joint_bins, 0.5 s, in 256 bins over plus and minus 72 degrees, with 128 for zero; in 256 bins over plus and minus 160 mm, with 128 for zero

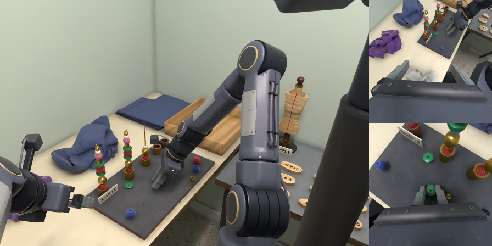R joints 58 24 21 117 16 19 91, 409 -378 810, 43 25 -87, 50 -87 0, 26. L joints -6 21 23 104 8 39 -56, 441 -32 1028, 18 -63 -76, -96 -27 0, 110. Torso joints 458. Camera 35 284 1489, 33 -80 -51, -91 -40 3

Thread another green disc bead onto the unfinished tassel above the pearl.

126 121 127 126 126 136 133 50 128 128 128 128 128 128 128 255 128
